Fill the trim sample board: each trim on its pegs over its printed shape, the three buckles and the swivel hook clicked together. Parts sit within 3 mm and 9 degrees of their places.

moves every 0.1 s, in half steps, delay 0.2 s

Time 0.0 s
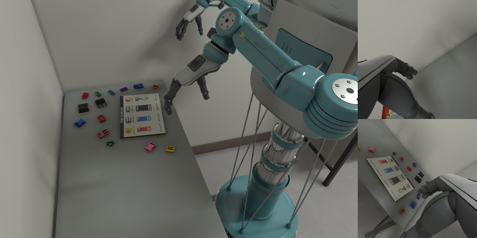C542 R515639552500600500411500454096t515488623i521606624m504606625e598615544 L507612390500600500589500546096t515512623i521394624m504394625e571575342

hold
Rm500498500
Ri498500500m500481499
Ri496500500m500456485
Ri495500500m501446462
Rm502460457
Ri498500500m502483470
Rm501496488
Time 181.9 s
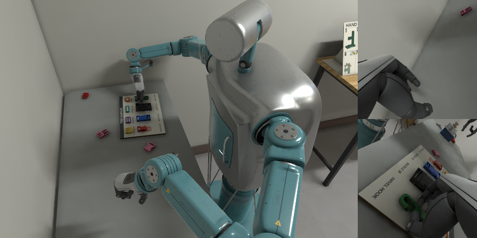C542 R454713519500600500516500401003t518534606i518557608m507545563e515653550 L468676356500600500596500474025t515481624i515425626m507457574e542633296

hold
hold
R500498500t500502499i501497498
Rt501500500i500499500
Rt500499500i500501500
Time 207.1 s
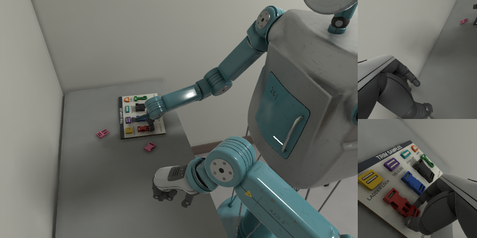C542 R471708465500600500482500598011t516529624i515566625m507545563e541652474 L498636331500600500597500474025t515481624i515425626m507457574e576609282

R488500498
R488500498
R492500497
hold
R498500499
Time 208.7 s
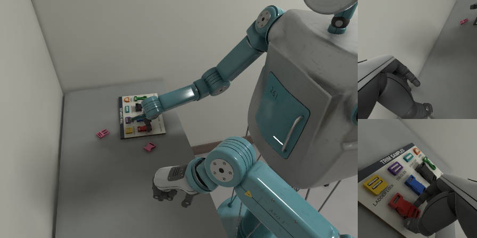C542 R468707464500600500482500598016t515526624i515569626m507545563e538651472 L498636331500600500597500474025t515481624i515425626m507457574e576609282

R500472500501496498500t500483500i500516500m499499507
R498478499500484500500t500486500i500512500m499500505
R497488501500470500500
R496496501500452500500e518498551
R494500500500436500500
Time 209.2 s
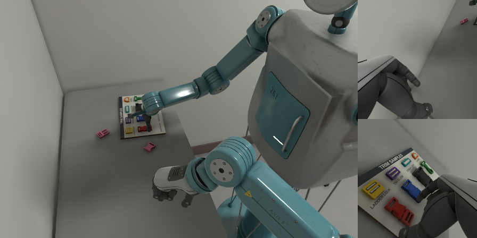C542 R468702464500600500477500597045t515506625i515589626m506543572e539651475 L498636331500600500597500474025t515481624i515425626m507457574e576609282

R494500500500426500500m500500501
R494500500500420500500
R494500500500418500500
R494500500498418499500e512462579
R494502500498418499500
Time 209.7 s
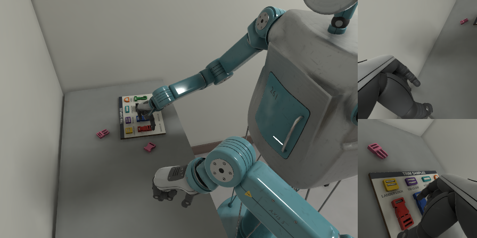C542 R466701464500600501422500562050t515502624i515591626m506543574e545647495 L498636331500600501597500474025t515481624i515425626m507457574e576609282

R492502499497422501500
R494504500497430501500
R494508500500442500500
R496508501500460500500
R496506501498476499500
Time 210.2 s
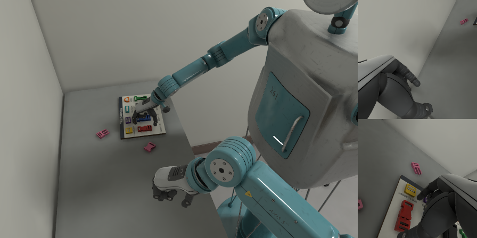C542 R465702464500600500400500502050t515502624i515591626m506543574e546638508 L498636331500600501597500474025t515481624i515425626m507457574e576609282

R497504501498488499500
hold
hold
hold
R500502500500502500500
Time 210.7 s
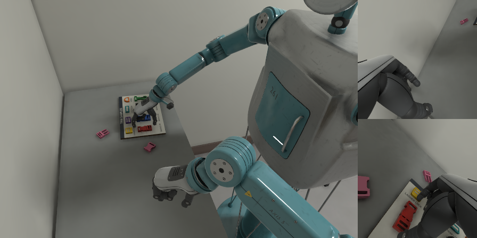C542 R464703464500600500402500480050t515502624i515591626m506543574e544635511 L498636331500600500597500474025t515481624i515425626m507457574e576609282

R500504500500504500500
R500508500
R500510500
R500512500
R500512500
R500510500
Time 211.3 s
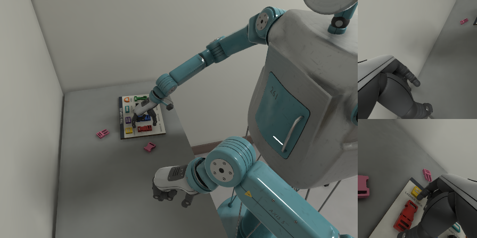C542 R464705464500600500402500482050t515502624i515591626m506543574e545636510 L498636331500600500597500474025t515481624i515425626m507457574e576609282

R500510500
R500510500
R500510500
R500508500
hold
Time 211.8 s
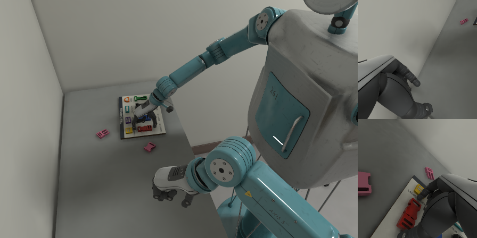C542 R464708464500600500402500482050t515502624i515591626m506543574e545637509 L498636331500600500597500474025t515481624i515425626m507457574e576609282

hold
Rt500505500i500496500
hold
Rt500505500
Rt500505500i501496500
Ri501496500
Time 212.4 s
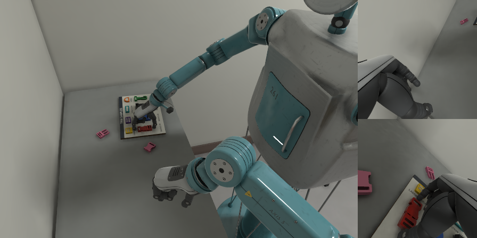C542 R464708464500600500402500482044t515507624i515589625m506543574e545637508 L498636331500600500597500474025t515481624i515425626m507457574e576609282

Rt500505500i500495500
Ri500495500
Rt500504500i500495500
Rt500504500i500495500
Rt500499500i500495500
Ri500495500
Rt501511500i501489500m500500499
Rt502525497i502479498m500500497
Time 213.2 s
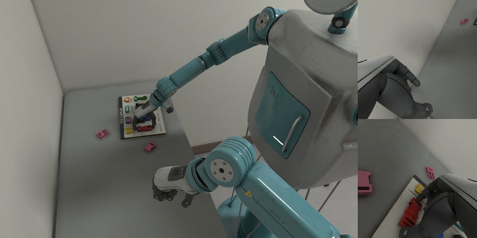C542 R464708464500600500402500482040t515509624i515585625m506543574e545637508 L498636331500600500597500474025t515481624i515425626m507457574e576609282

Rt503535493i504470494
R500504500i503470494m501500497
Rt502533493i503468493m501500497
Rm500500497
Rm500500497
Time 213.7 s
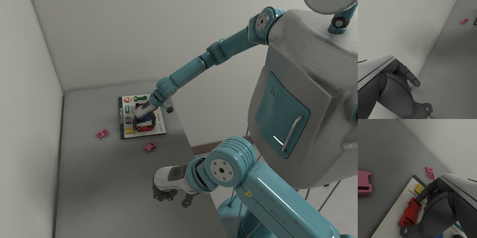C542 R464708464500600500402500482035t515513624i516582625m506543571e545637509 L498636331500600500597500474025t515481624i515425626m507457574e576609282

hold
R500500500m500500497
hold
Rm500500497
hold
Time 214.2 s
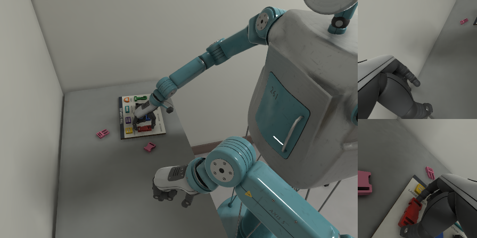C542 R464708464500600500402500482035t515512625i515582625m506543566e545637508 L498636331500600500597500474025t515481624i515425626m507457574e576609282

Rt502520497i502480497
Rt500503500i500497500m500500501
Rt500499500i500501500
Rt500499500i500501500
Rt500499500i500502500
Rt500498500i500502500
Rt500492500i500507500m500500503
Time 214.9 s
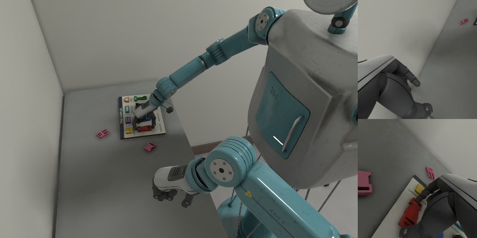C542 R464708464500600500402500482039t515510625i515584625m506543565e545637508 L498636331500600500597500474025t515481624i515425626m507457574e576609282

Rt500494500i500507500m500500506
Rt500497500i500504500m500500506
Ri500499500m500500505
Rm500500503
Ri500498500m500500502
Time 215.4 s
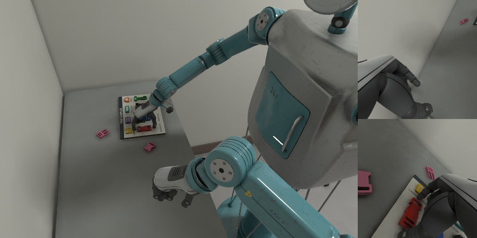C542 R464708464500600500402500482048t515504625i515591625m506543571e545637508 L498636331500600500597500474025t515481624i515425626m507457574e576609282

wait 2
R500498500
R500492500
R499482502
R502470501
R506460494
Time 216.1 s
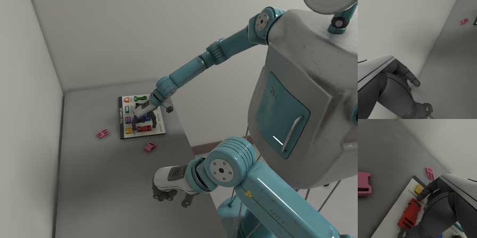C542 R464706464500600500402500482047t515504625i515589625m506543574e545636509 L498636331500600500597500474025t515481624i515425626m507457574e576609282

R520454480
R534446465
R546436455
R554430445
R554430443
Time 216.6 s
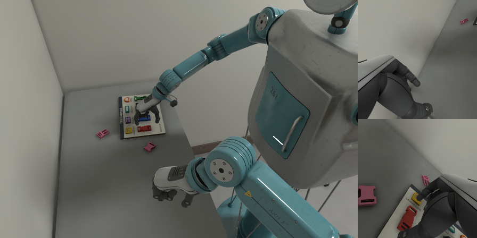C542 R471693457500600500402500482047t515504625i515589625m506543574e546633513 L498636331500600500597500474025t515481624i515425626m507457574e576609282

R548438449
R535454462
R523472476
R510488489
hold
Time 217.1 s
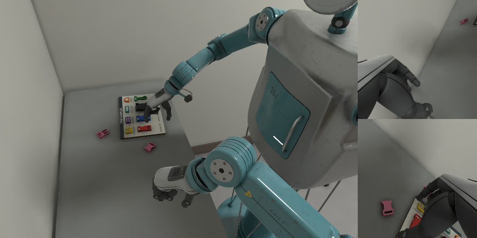C542 R482679446500600500402500482047t515504625i515589625m506543574e546634512 L498636331500600500597500474025t515481624i515425626m507457574e576609282

R500500500500500500500
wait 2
R494506511500508500500t500503500i500496500
R486512522500520500500i500495500
R474520544500538500500t500503500i500495500
R464528566500554500500t500503500
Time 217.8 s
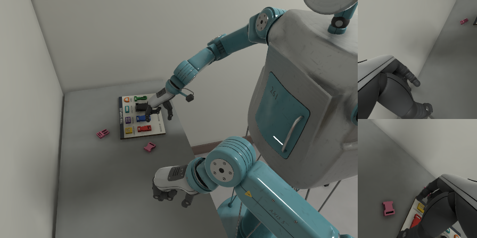C542 R481679447500600500401500487045t515505625i515587625m506543574e546635512 L498636331500600500597500474025t515481624i515425626m507457574e576609282

R452536587500570500500t500503500e502516484
R446540598500580500500t500503500e493520472
R442542603502586501500i500496500e484526460
R442544604502586501500t501509499i501488499m500500498e474526453
R442544604502586501500t501500500i500499500m500500501e463518444
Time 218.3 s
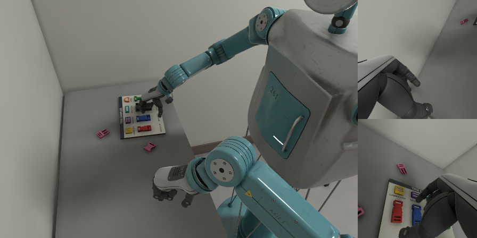C542 R471686465500600499407501537039t515509625i515583625m506543574e547638508 L498636331500600500597500474025t515481624i515425626m507457574e576609282

R442542603502584501500t500499500i500505500e450508438
R448536592502576501500e442496437
R458530576502564501500i500503500
R470522553502546501500
R482514532502528501500
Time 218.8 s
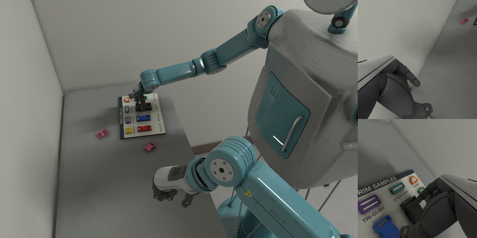C542 R455699494501600500464501593037t515511625i515583625m506543575e533641491 L498636331500600500597500474025t515481624i515425626m507457574e576609282

R491504514501512503500
R496500505
hold
R498500499500500500500
hold
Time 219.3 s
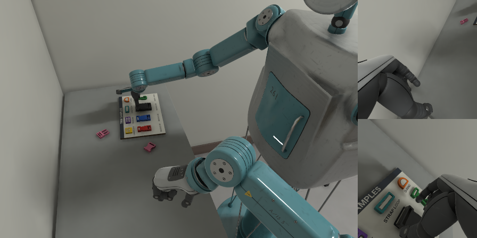C542 R452701500500600500481500598037t515511625i515583625m506543575e528639487 L498636331500600500597500474025t515481624i515425626m507457574e576609282

hold
hold
R502504501
R501506498
R501508498
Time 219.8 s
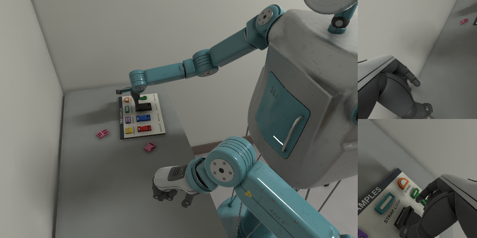C542 R452701500500600500481500598037t515511625i515583625m506543575e528639487 L498636331500600500597500474025t515481624i515425626m507457574e576609282

R500510500
R500512500
R501510498500498500500
R500510500
R500510500
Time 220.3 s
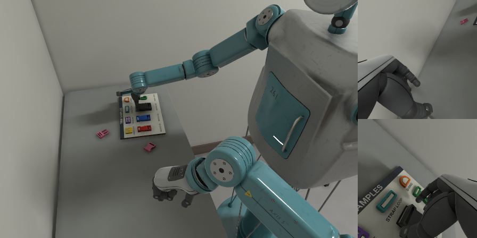C542 R452704500500600500481500598037t515511625i515583625m506543575e528639486 L498636331500600500597500474025t515481624i515425626m507457574e576609282

R500510500
R500508500
R500506500
R500502500
hold
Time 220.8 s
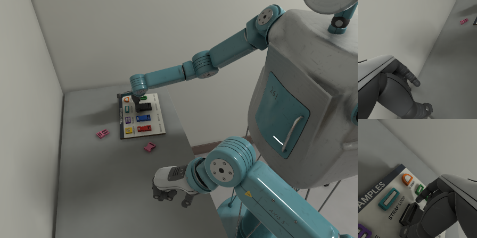C542 R452706500500600500481500598037t515511625i515583625m506543575e528639485 L498636331500600500597500474025t515481624i515425626m507457574e576609282

hold
Rt500505500i500495500
hold
Rt500505500i500495500
Rt500504500i500495500
Rt500504500i500495500
Rt500504500i500495500
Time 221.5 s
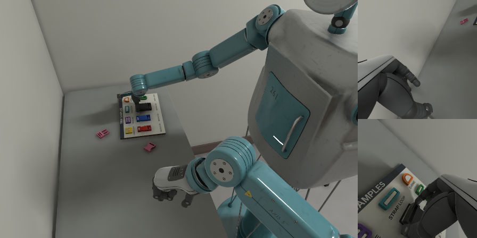C542 R452706500500600500481500598029t515516625i515577625m506543575e528639484 L498636331500600500597500474025t515481624i515425626m507457574e576609282

Rm500500499
Rt501510498i501490498m500500497
Rt501516497i502484497
Rt501517496i502484496m500500497
Rt501518496i502482496m500500497
R500496500m500500497
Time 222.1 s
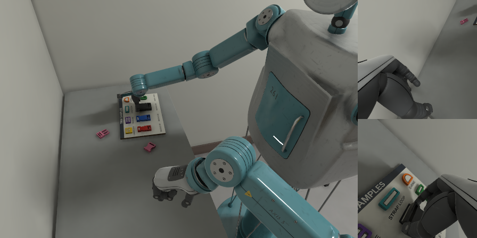C542 R452706500500600500481500598025t515518624i515574625m506543572e528639484 L498636331500600500597500474025t515481624i515425626m507457574e576609282

R497496501m500500497
R495498502m500500497
hold
Rm500500497
hold
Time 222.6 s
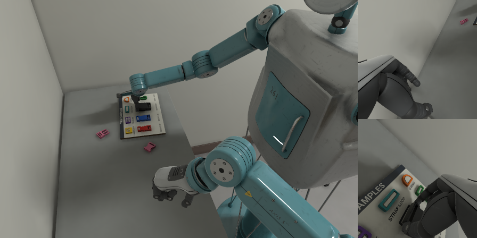C542 R451706500500600500481500598025t515519624i515574625m506543567e527639484 L498636331500600500597500474025t515481624i515425626m507457574e576609282

hold
R498502499m500501498
R498504499
R500506500
R500506500
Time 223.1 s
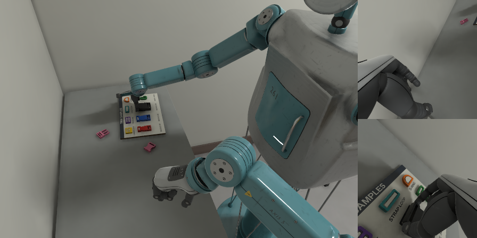C542 R451706500500600500481500598025t515519624i515574625m506544563e527639484 L498636331500600500597500474025t515481624i515425626m507457574e576609282

R500506500
R500506500
hold
R501502498
hold
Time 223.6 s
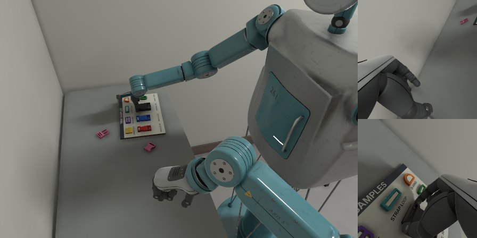C542 R451708500500600500481500598025t515519624i515574625m506544563e526639483 L498636331500600500597500474025t515481624i515425626m507457574e576609282

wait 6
Rt501509499i501491499
Rt499500500i500499500
Rt500499500i500501500
Rt500499500i500501500
Rt500498500i500502500
Rt500497500i500502500
Rt500495500i500505500m500499504
Rm500499507
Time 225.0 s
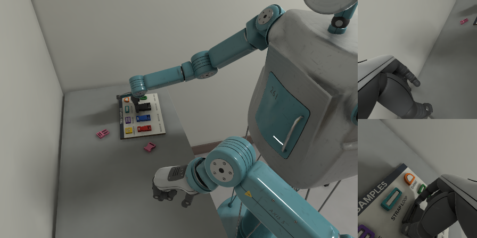C542 R451708500500600500481500598029t515516624i515576626m506544563e527639483 L498636331500600500597500474025t515481624i515425626m507457574e576609282

Rm500500508
Rm500500506
R500496500m500500504
R500484500
R504474499
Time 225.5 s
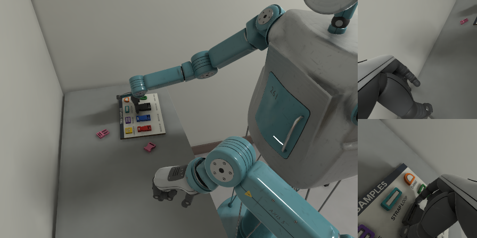C542 R451708500500600500481500598036t515512624i515581626m506543572e527639483 L498636331500600500597500474025t515481624i515425626m507457574e576609282

R508464501
R526462509m500500501
R554462515
R583460523e574512579
R604452529e589502591
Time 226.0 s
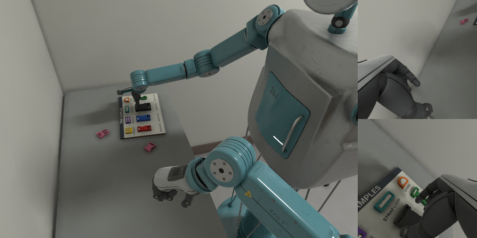C542 R455700501500600500481500598036t515511624i515581626m506543574e534641492 L498636331500600501597500474025t515481624i515425626m507457574e576609282

R618448532e597492592
R622446533e599480586
R618446533e594470576
R610450531e590464564
R591460524e574466548
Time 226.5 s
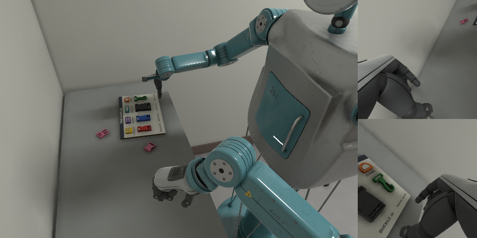C542 R481688508499600500480500598036t515511624i515581626m506543574e554640511 L498636331500600501597500474025t515481624i515425626m507457574e576609282

R564472518
R535486510
R513494505
hold
hold
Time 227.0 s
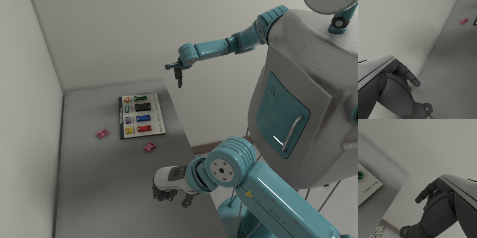C542 R502678513499600500480500598036t515511624i515581626m506543574e572633522 L498636331500600501597500474025t515481624i515425626m507457574e576609282

hold
hold
hold
hold
hold
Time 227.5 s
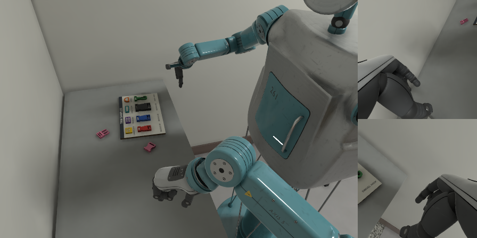C542 R502678513500600500481500598036t515511624i515581626m506543574e572633522 L498636331500600500597500474025t515481624i515425626m507457574e576609282

hold
hold
hold
hold
hold
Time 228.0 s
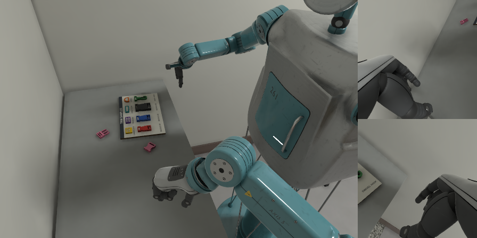C542 R502678513500600500481500598036t515511624i515581626m506543574e572633522 L498636331500600500597500474025t515481624i515425626m507457574e576609282

done
